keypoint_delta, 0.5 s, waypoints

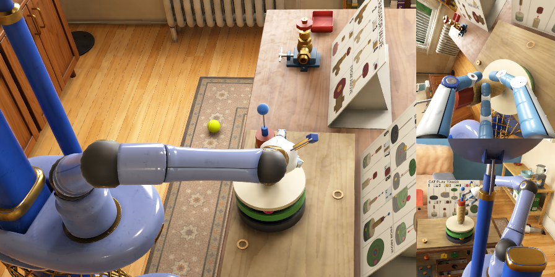R 50 1057 965, 17 65 74, -9 76 -64, 15, tips 0 -16 147, 13 8 147, -13 8 146. Base. Camera 1311, -9 71 70, 99 13 0

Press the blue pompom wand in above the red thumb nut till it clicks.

R498499502501497503500504498t500500500i500500500m492496502 B500500500
